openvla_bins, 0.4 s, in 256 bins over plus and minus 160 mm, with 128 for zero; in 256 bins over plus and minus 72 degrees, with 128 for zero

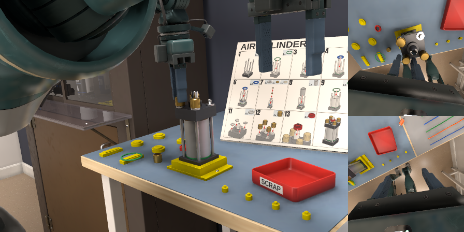R 165 -74 527, 9 97 22, 48 15 -86, 82. L 12 -45 805, 8 97 23, 27 20 -94, 26. Base. Camera 310, -8 -97 -22

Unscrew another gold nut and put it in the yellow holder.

128 128 128 128 128 128 190 128 128 128 133 180 141 1 128 128 128
